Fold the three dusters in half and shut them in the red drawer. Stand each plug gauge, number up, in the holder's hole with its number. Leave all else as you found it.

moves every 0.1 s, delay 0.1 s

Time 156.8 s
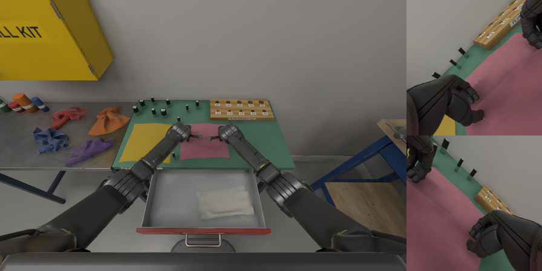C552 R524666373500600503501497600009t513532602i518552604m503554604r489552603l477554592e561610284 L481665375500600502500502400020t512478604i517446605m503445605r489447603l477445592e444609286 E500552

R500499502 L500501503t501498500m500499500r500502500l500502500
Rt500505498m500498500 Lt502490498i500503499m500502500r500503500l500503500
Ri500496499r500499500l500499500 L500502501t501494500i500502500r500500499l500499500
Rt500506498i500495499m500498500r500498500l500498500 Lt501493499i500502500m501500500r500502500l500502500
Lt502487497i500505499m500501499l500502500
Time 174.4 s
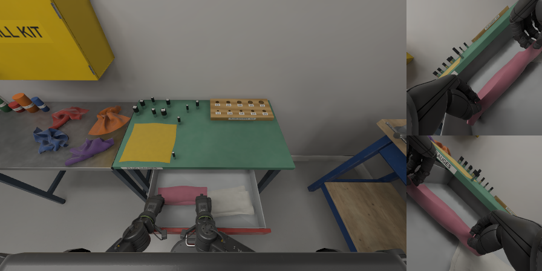C552 R497684296498596527493473596000t513536603i518548605m503549605r490544602l476546592e565626228 L455685296503596526491526404000t513466603i517455606m503453605r489460603l477458592e413613208 E500552

R501511493496503499500 L501511492497497501500
R501510493 L501510493497497501500
R501510493497502499500 L501510493497497500500
R501509494497502500500 L500508494497497500500
R500507495 L500506495
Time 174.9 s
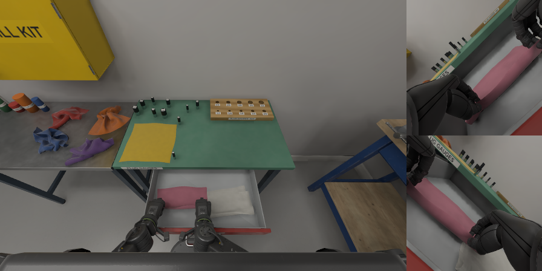C552 R498689293499597522496478597000t513536603i518548605m503549605r490544602l476546592e563627226 L455689293502598522495522403000t513466603i517455606m503453605r489460603l477458592e416614207 E500552

hold
hold
hold
R501500500
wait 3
L501500500
R501500501
hold
hold
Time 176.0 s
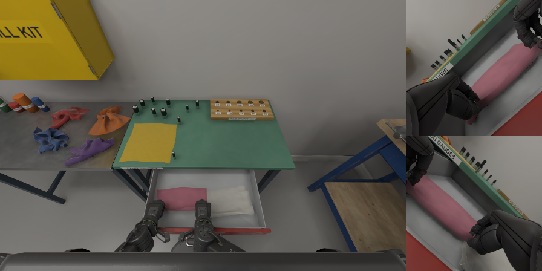C552 R498690292499598521497479598000t513536603i518548605m503549605r490544602l476546592e562627226 L455690293501598521496521402000t513466603i517455606m503453605r489460603l477458592e417614206 E500552

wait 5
Rt501509497r500501500 Lt501489496i500508497r500499500l500499500
Rt500502499i500498499m501500499r500504501l500503500 Lt501496498i500502498m501500499r500495500l499495500
Rt500493501i500503500m500504500r500509501l500508500 Lt500505500i501495499m500495500r500491500l499490500
Rt499488501i500506500m500505500r500509500 Lt500510501i500491500m500493500r500489500l500489500
Rt499487502m500505501r500507500l500506500 Lt500511501i500491500m500493500r500492499l500492500
Rt500493501l501504500 Lt500507501i500494500m500496500r500493500l500494500
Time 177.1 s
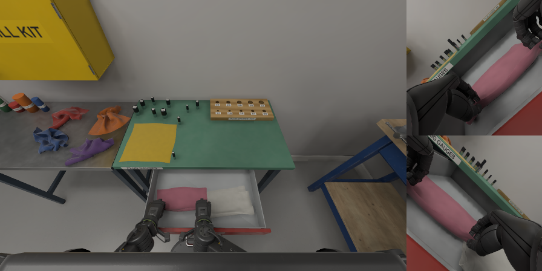C552 R498690293499598521497479598008t513531603i518551605m503552605r490551602l476552592e562627226 L455690293501598521496521402007t513469603i518451605m503449605r489452603l476450592e417614206 E500552

Rm500501500r500502500 Li500498500m500499500r500496500l500496500
hold
hold
hold
R501493499500501500500 L501493500499500500500e493497503
R501485499499502500500 L501487499498499500500t500499500e489495503
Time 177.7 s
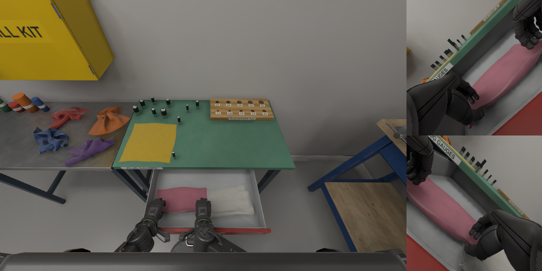C552 R498690293499598521497479598018t513524604i518554605m503555605r489555602l477556592e562627226 L455690293501598521496521402019t513476604i517445605m503446605r489445602l477443592e417614206 E500552

R501478498498503500500 L501479499498498500500e486493503
R501474499497503500500t500497500i500503500m500503500r500503500l500504500 L500475499498497500500t500503500i500497500m500496500r500496500l500496500
R503471501t500492500i500509500m500508500r500508500l500509500 L500472501t500509500i500491500m500491500r500491500l500491500
R506469504500502500500t500489500i500510500m500510500r500510500l500510500e508499499 L500470503t500514500i500486500m500486500r500486500l500486500
R509468507501501500500t500492500i500508500r500508500l500508499 L501468507501499500500t500514500i500486500m500486500r500487500l501488500
